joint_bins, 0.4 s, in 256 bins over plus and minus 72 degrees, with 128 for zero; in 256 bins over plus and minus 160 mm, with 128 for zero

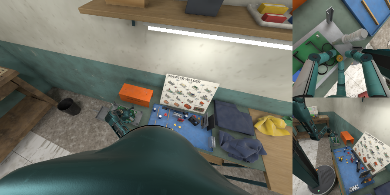R joints -54 7 87 -41 -81 -144, 357 190 43, 2 -43 -90, -98 -17 6, 26, tips 0 -24 155, 17 10 152, -17 10 152. Torso joints 791. Base. Camera 99 15 852, 53 10 -84, 19 -98 0

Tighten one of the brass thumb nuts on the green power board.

128 122 134 133 140 112 0 128 154 115 107 115 113 149 115 113 128 128 128 128
